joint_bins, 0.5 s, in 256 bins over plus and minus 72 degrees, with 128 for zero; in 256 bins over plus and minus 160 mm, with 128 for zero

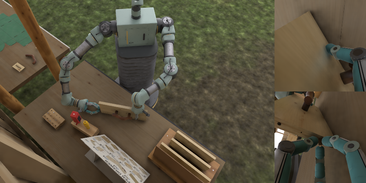R joints 54 58 -105 56 -140 -88 68, 470 -330 802, 29 94 -16, -5 -16 -99, 10, tips 0 -13 146, 11 6 146, -11 6 146. L joints 79 1 -96 62 -125 95 16, 554 -41 821, 1 -1 -100, 95 -30 1, 11, tips 0 19 145, 4 -10 140, -6 -10 140. Torso joints 357. Base. Camera 1151 -135 2141, -51 7 -86, 11 99 2

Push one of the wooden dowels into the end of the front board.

126 127 129 124 130 123 130 22 128 127 129 129 129 129 128 128 128 128 128 128 128 128 128 128 76 128 128 128 128 128 128 128 128 128 128 128 128 128
